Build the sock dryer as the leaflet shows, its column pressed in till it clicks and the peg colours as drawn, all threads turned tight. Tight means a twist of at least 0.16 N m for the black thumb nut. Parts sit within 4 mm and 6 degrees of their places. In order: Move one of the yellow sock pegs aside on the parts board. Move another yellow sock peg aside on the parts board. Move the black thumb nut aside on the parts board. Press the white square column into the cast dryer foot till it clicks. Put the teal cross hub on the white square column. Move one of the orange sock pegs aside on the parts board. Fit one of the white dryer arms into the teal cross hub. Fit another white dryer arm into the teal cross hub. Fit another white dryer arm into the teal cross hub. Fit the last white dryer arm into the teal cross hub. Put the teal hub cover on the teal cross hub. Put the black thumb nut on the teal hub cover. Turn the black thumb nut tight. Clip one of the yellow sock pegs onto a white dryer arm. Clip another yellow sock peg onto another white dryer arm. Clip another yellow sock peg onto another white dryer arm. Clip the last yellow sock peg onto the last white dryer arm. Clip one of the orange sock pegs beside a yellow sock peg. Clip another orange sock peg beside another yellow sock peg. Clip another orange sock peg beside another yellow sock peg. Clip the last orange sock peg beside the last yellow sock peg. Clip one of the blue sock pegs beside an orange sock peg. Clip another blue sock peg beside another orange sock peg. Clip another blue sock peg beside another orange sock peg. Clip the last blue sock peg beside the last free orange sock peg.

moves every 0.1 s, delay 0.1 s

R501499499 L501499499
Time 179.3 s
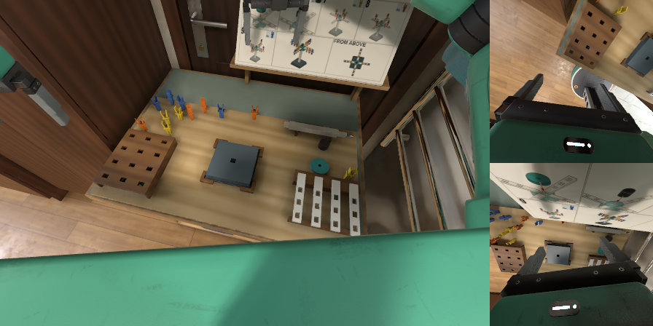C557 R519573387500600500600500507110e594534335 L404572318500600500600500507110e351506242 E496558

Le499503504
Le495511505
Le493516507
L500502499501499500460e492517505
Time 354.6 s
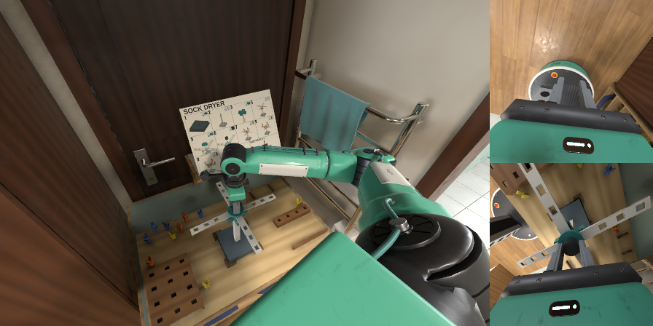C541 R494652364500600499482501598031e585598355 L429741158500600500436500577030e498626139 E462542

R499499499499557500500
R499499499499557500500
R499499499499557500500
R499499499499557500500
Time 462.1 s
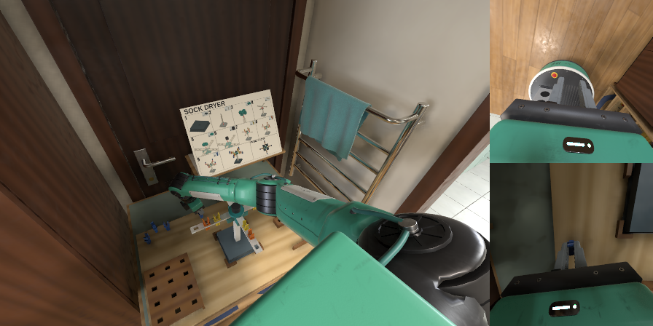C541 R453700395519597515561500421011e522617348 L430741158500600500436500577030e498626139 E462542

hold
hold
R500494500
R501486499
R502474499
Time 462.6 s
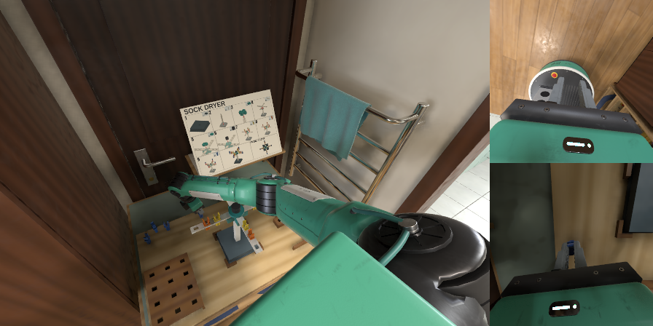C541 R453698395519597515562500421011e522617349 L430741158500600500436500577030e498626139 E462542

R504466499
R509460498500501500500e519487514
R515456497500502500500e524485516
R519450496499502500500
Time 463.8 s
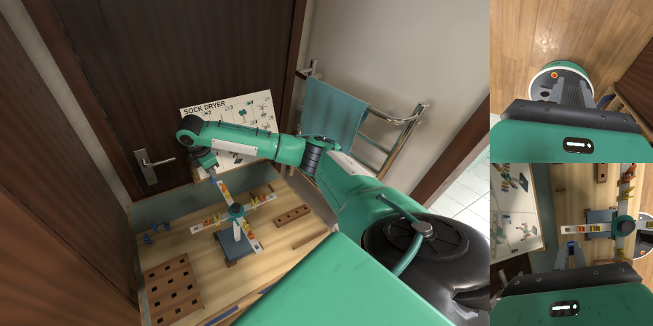C541 R475635390520597515555502416011e553595365 L429741158500600500436500577030e498626138 E462542

R541466492499503500500e540459505
R552481490499503500500e549476496
R559493489499503500500
R561500489499503500500
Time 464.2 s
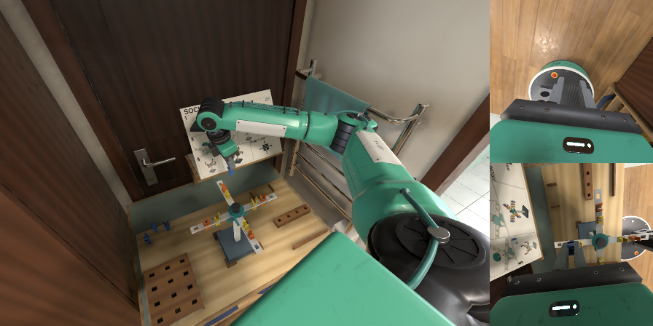C541 R494623387520597513552501414011e570578367 L430741158500600500436500577030e498626139 E462542

R559505489
R552515490500502499500
R543525491500503499500
R533532493499503500500
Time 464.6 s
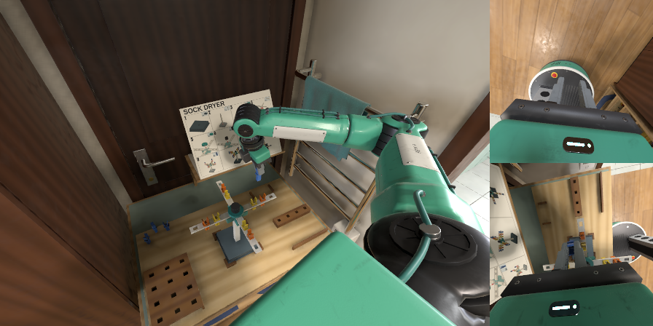C541 R517628383521597513549501413011e593575359 L429741158500600500436500577030e497626139 E462542

R525534494500502500500
R516527496500501500500
R509516497
R504506498
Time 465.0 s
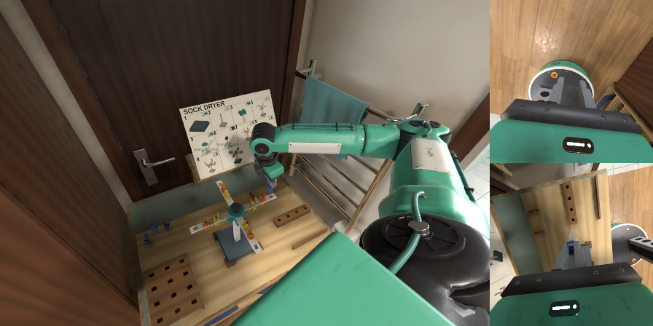C541 R527641381521597511546500411011e603575353 L429741158500600500436500577030e497626139 E462542

R501501498
hold
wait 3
R499499498
hold
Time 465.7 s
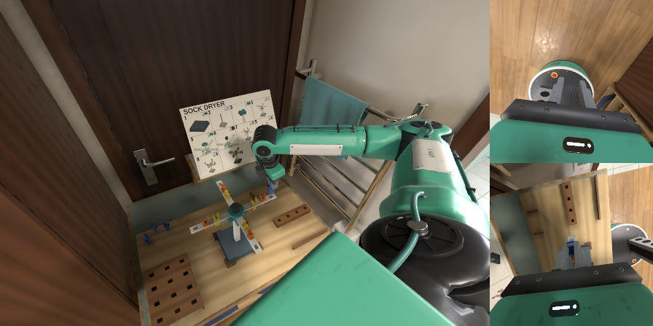C541 R527642381521597511546500411011e604575353 L429741158500600500436500577030e498626139 E462542

R499498498
hold
hold
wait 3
R499505499500500499500
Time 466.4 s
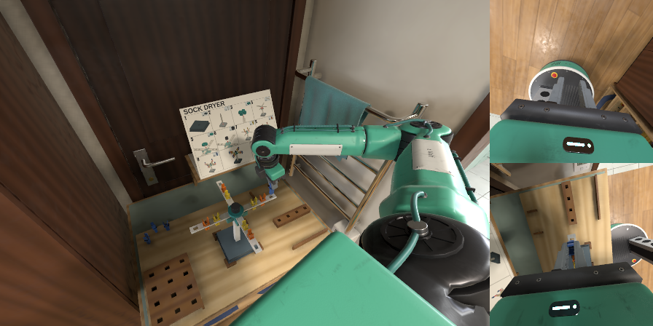C541 R527642381521597511546500411011e604575353 L429741158500600500436500577030e498626139 E462542

R499510499500500498500
R500512499500500498500
R500511499
R499514498
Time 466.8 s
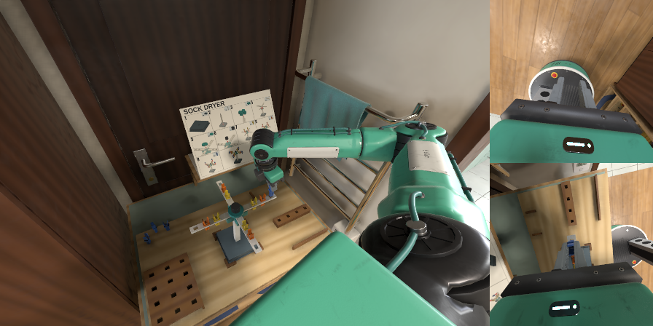C541 R527645381523597511546499411011e602577353 L429741158500600500436500577030e498626139 E462542

R499516498
R500515499
R500512499
R500507498
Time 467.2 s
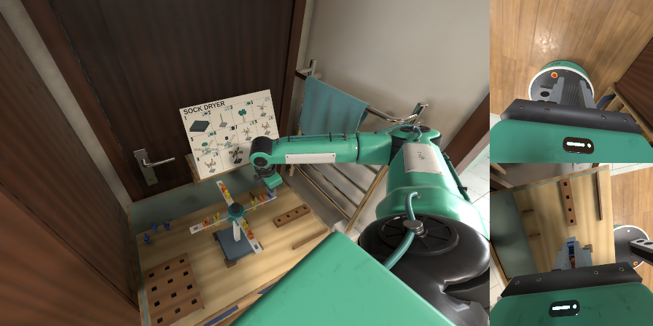C541 R527652381523597511546499411011e601579353 L429741158500600500436500577030e498626139 E462542

hold
R500500498
hold
R500500498500500499512
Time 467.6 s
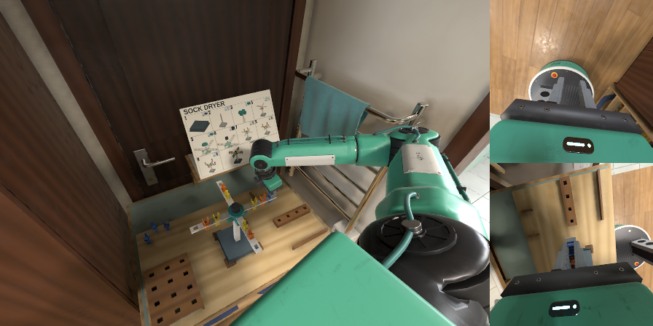C541 R527654381523597511546499411011e601580353 L429741158500600500436500577030e498626139 E462542

hold
hold
R499499499
hold
hold
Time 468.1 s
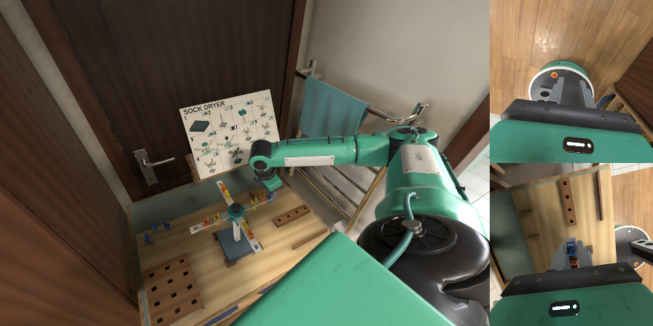C541 R527654381524596511546499411023e601580354 L429741158500600500436500577030e498626139 E462542

hold
R499493498
R497487497
R492481497500500501500
R486477496500500501505
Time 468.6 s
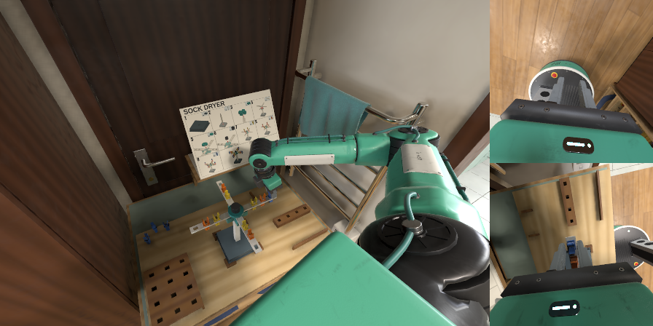C541 R527653381524596511546499411023e601579354 L429741158500600500436500577030e498626139 E462542

R474481496499501502500
R461488497498501504500
R449493498498502506500
R440496498498502507500e457513517
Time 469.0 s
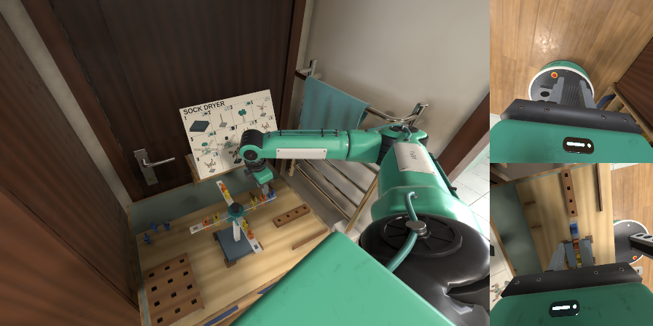C541 R516645380520597510546499411028e594581357 L429741158500600500436500577030e497626139 E462542

R437499497498502507500
R436501497498502508500
R440509497497502508500
R444518497497502508500
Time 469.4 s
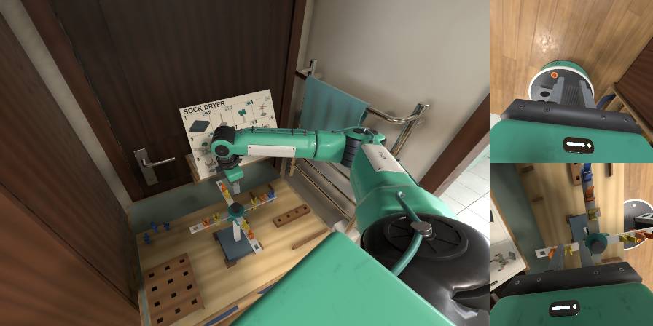C541 R490644379510599505543501410028e575588363 L429741158500600500436500577030e498626139 E462542

R447528497498502508500
R449535498498502508500
R450539498498503508500e462521495
R450538498498503508500
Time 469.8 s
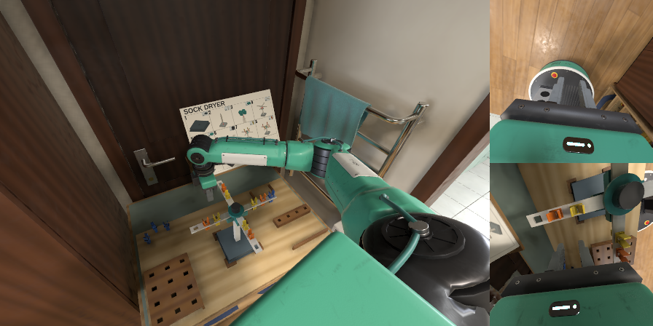C541 R466656378499600501540501408028e557597363 L429741158500600500436500577030e498626139 E462542

R450538497497502508500
R451539497497502508500
R450539498498502508500
R451538498498502508500
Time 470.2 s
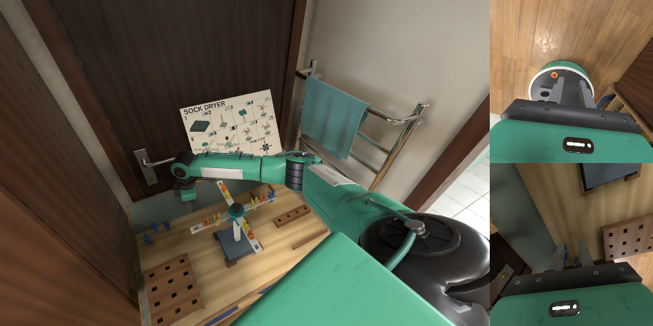C541 R447671378490599496537500407028e540606359 L430741158500600500436500577030e498626139 E462542

R455535498498502507500
R461530499498502506500e460510482
R472522499499502505500e470505487
R484514500500501504500
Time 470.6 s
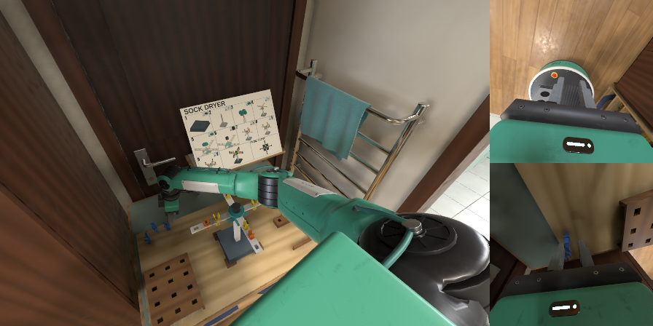C541 R425688377479597492533499406028e521613351 L430741158500600500436500577030e498626139 E462542

R494506501
hold
hold
hold
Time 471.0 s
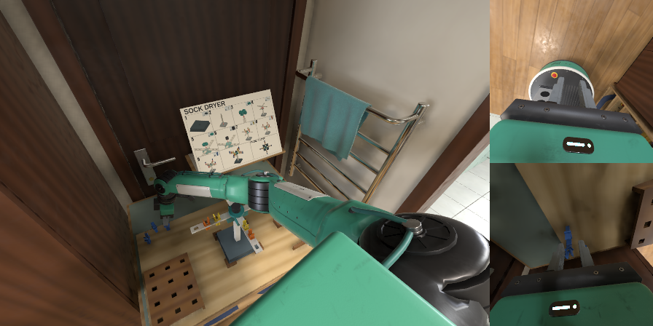C541 R420692377476597491533500405028e516614349 L430741158500600500436500577030e498626139 E462542

hold
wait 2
R502500500
hold
hold
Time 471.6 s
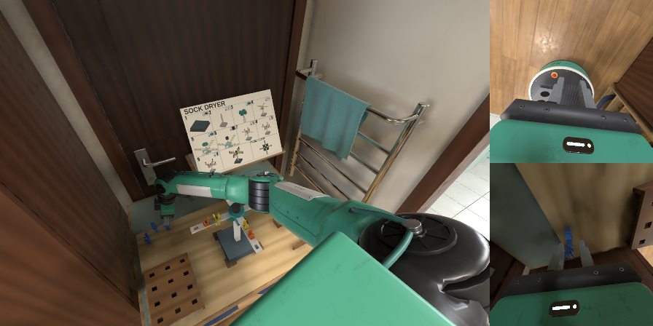C541 R421692378476597492533500405028e516614349 L430741158500600500436500577030e498626139 E462542

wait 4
R500500500
R500502501
R499505502500501500500
R498508502
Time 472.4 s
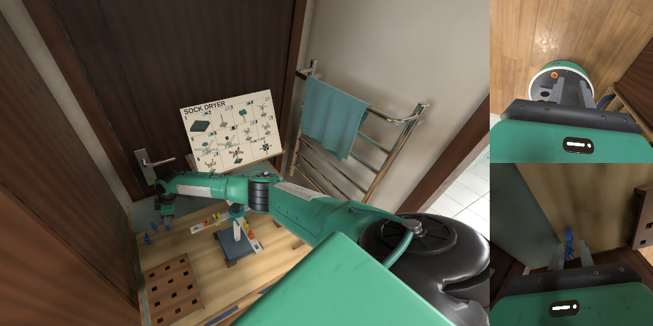C541 R420693378476597492533500405028e516614348 L430741158500600500436500577030e498626139 E462542

R496513500
R495516498
R498511498
hold
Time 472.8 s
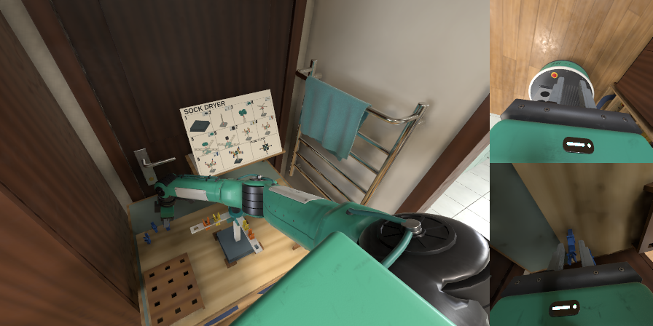C541 R419698378476597492532500405028e511615345 L430741158500600500436500577030e498626139 E462542

R501499500
R501499500500500500479
hold
hold
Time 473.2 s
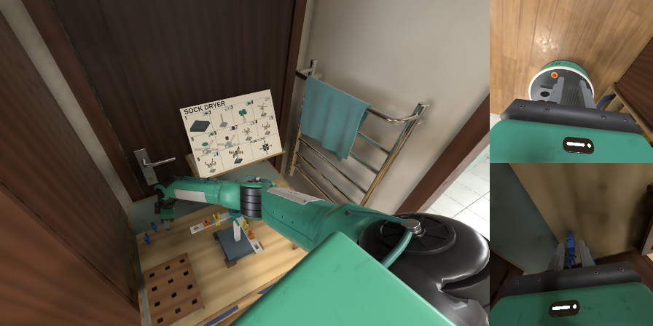C541 R418699378476597492532500405023e510616345 L430741158500600500436500577030e498626139 E462542

R500500499
hold
hold
R501493499
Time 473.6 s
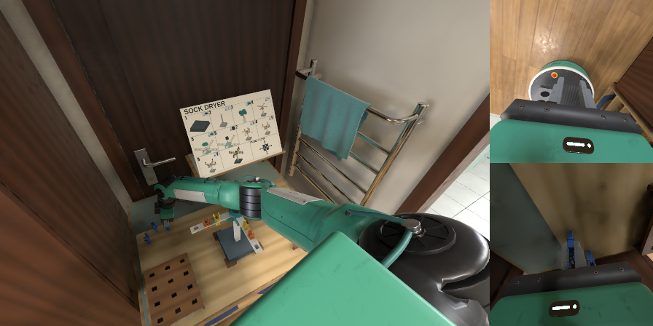C541 R418699378476597492532500405012e510616345 L430741158500600500436500577030e498626139 E462542

R501485499
R503474499
R506465496500499500500
R512459491e527489518
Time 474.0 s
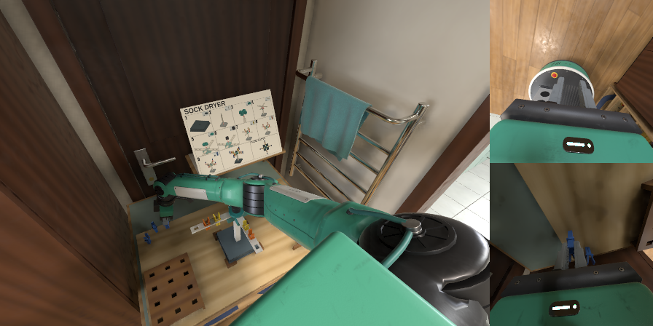C541 R419694378476597492532500405011e514614347 L430741158500600500436500577030e498626139 E462542

R518457486499498500500e533488519
R525452482499496500500e537488519
R529447479499496500500e539487517
R530445477499496500500e537485515
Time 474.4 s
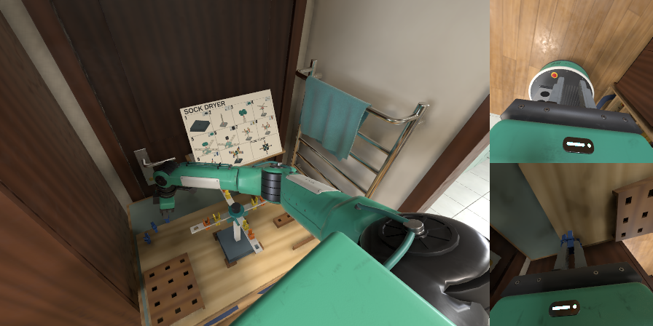C541 R426675373476597492535501406011e528610355 L430741158500600500436500577030e498626138 E462542

R530445477499496500500e533483514
R530447477499496499500e530482512
R531450476499496499500
R534463474499496499500
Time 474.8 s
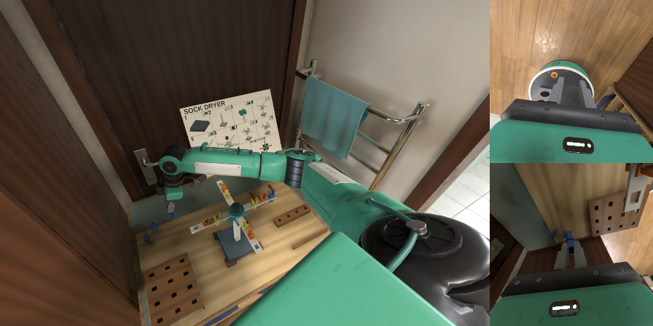C541 R438652364476597490540501408011e543603361 L429741158500600500436500577030e498626139 E462542

R538475472499496500500
R539489472499497500500
R537498473500497500500
R528501479e526496498
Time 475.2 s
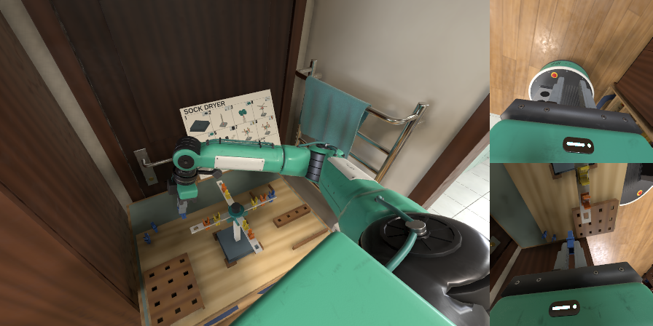C541 R453641353477597489544500410011e557599362 L429741158500600500436500577030e498626139 E462542

R517502487499499499500
R508501494499499499500
hold
hold
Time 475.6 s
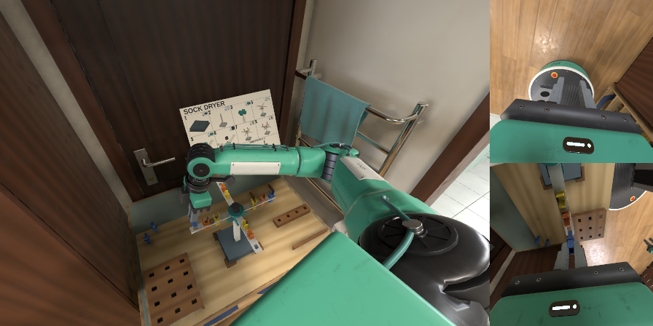C541 R462642347477597488546500411011e565598362 L429741158500600500436500577030e498626139 E462542

hold
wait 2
R500499498
R499499498
hold
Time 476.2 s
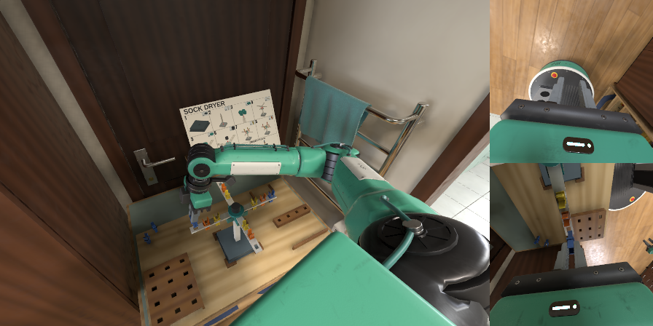C541 R462642347478597488547500411011e565598362 L429741158500600500436500577030e498626139 E462542

hold
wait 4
R500504501
R500509502
R500510501
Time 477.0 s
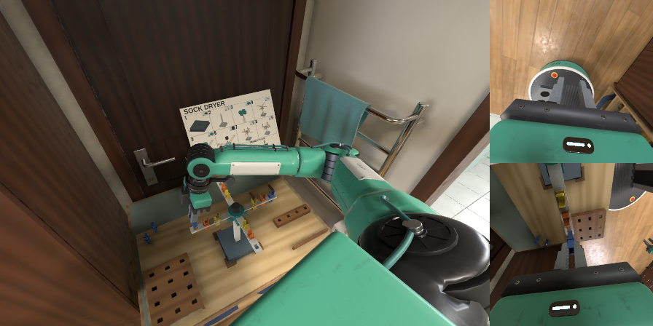C541 R462642347478597488547500412011e565599362 L429741158500600500436500577030e498626139 E462542

R500511500
R500514499
R500517498
R500516499
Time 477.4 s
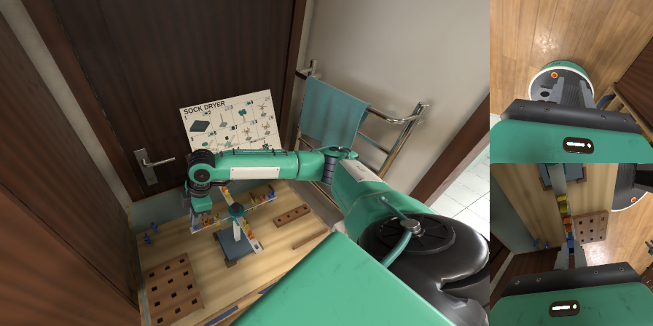C541 R462648347478597488547500412011e565601361 L429741158500600500436500577030e498626139 E462542

R501513499
R501507499
R500501499501500500500
hold
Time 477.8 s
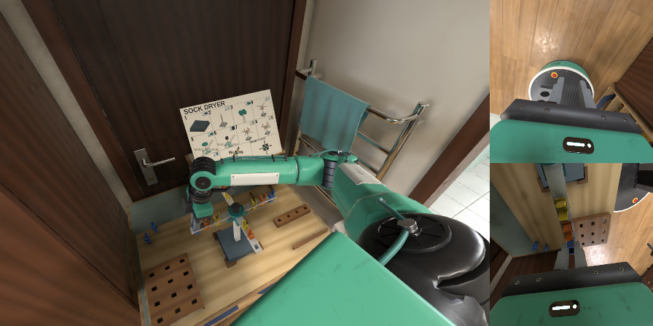C541 R462653347477597488547500412011e566603359 L429741158500600500436500577030e498626139 E462542

hold
R500500499500500500512
hold
hold
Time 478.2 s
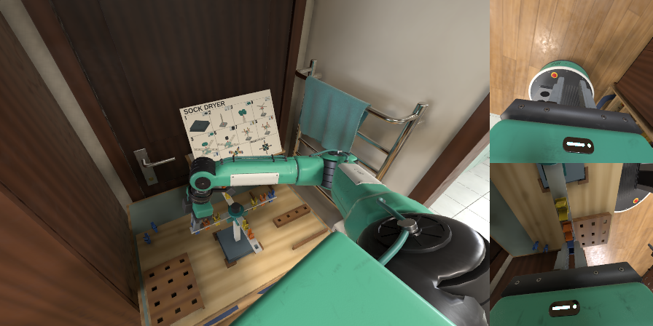C541 R462653347478597489547500412011e565603360 L429741158500600500436500577030e498626139 E462542

hold
hold
hold
R502493499
R503486501500500500505
